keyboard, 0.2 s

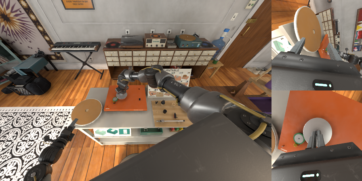R -141 687 567, -20 94 29, 82 0 58, 7. L -449 663 251, -1 38 93, 49 -80 33, 76. Base. Head -24 49. Camera 790, 0 75 66, 100 0 0

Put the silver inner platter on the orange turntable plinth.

R> w1 x7
